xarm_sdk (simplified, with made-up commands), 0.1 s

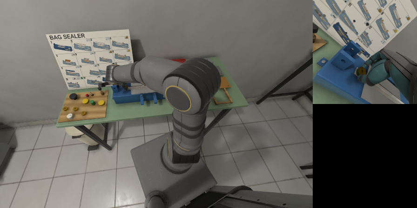R 472 94 867, 0 0 -100, 91 -42 0, 9, tips 9 25 104, 14 55 105, 6 38 52. Base. Head -25 57. Camera 3 129 1373, 49 -23 -84, -42 -91 0
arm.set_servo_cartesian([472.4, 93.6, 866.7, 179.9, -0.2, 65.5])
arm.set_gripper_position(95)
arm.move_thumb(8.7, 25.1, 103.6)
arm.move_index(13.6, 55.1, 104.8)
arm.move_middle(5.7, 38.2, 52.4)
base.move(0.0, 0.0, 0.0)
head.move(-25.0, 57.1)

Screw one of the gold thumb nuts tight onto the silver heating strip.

arm.set_servo_cartesian([472.1, 93.8, 866.6, 179.9, -0.2, 65.2])
arm.set_gripper_position(108)
arm.move_thumb(9.2, 23.6, 103.6)
arm.move_index(13.9, 55.5, 104.7)
arm.move_middle(5.7, 38.3, 52.3)
base.move(0.2, 0.1, 0.0)
